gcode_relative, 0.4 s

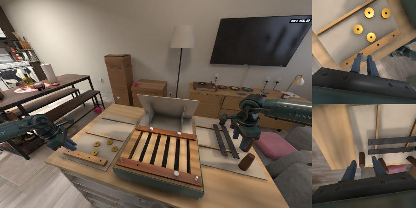R 451 -387 180, 0 -17 -99, 100 -8 1, 46. L 473 446 101, 16 -25 -96, -85 -53 0, 18. Base. Camera 119 1 584, 86 1 -52, 1 -100 0

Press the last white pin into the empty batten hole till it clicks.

T1 G91 G1 X25.9 Y-6.2 Z-18.6 A-1.3 B-0.5 C16.4 S46.1
T2 G91 G1 X-17.4 Y-62.1 Z49.3 A0.0 B0.0 C0.0 S0.0
